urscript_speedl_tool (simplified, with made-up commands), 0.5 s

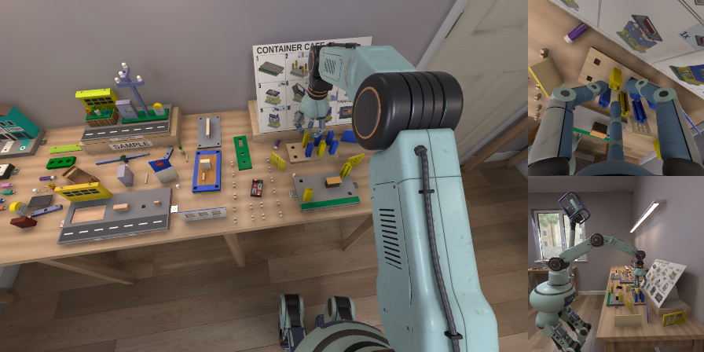R 158 584 566, 0 100 0, 99 0 15, 31, tips 0 -23 146, 20 12 147, -21 12 146. Base. Camera 1448, 0 84 54, 100 0 0

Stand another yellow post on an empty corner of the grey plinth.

speedl(in_tool([0.000, -0.001, 0.055, 0.00, 0.00, 0.00]), a=5)
rq_move(199)
set_thumb([0.000, 0.000, 0.000])
set_index([0.000, 0.000, 0.000])
set_middle([0.000, 0.000, 0.000])
set_base([0.000, 0.000, 0.000])
